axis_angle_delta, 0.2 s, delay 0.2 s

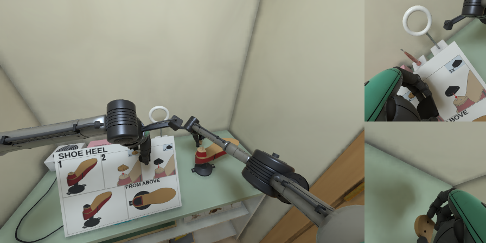R 657 -227 929, -12 -23 -97, 88 -48 1, 19, tips 16 23 107, 17 70 108, 6 44 68, -10 41 61, -22 40 55. L 417 50 1116, 0 1 -100, -100 -7 0, 32, tips 15 -23 124, 23 -70 126, 6 -70 125, -10 -43 56, -22 -42 51. Base. Camera 108 -16 1423, 85 -15 -51, -18 -98 1

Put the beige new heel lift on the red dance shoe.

right position: -1.4 0.4 9.7; rotation: 0.00 0.02 1.00 13.2; gripper: 1.5; thumb: 0.0 0.2 -0.1; index: 0.0 -0.4 -0.2; middle: 0.0 0.0 -0.1; ring: -0.1 0.1 -0.2; little: 0.0 0.0 -0.1
left position: 0.0 0.0 0.0; gripper: 1.6; thumb: 0.0 -1.2 -0.2; index: -0.1 0.5 -0.1; middle: 0.0 0.6 -0.2; ring: 0.0 0.0 0.0; little: 0.1 0.0 0.0
base: 0.0 0.0 0.0
